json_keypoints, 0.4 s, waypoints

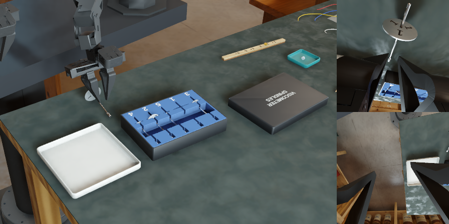R 406 -251 234, -2 -5 -100, 3 100 -5, 66. L 440 12 40, 29 -4 -96, 15 99 0, 19. Camera 1256 -595 744, -56 58 -60, 70 71 3
{"right": {"points": [408.4, -244.3, 354.2, 404.1, -293.5, 236.6, 407.0, -207.7, 232.1]}, "left": {"points": [405.0, 17.1, 155.0, 442.9, 31.2, 40.3, 437.0, -7.1, 40.2]}}

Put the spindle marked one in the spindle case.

{"right": {"points": [408.4, -244.5, 354.1, 404.2, -293.5, 236.5, 407.1, -207.7, 232.1]}, "left": {"points": [404.3, 16.6, 153.7, 441.4, 28.2, 39.0, 436.5, -4.2, 38.8]}}
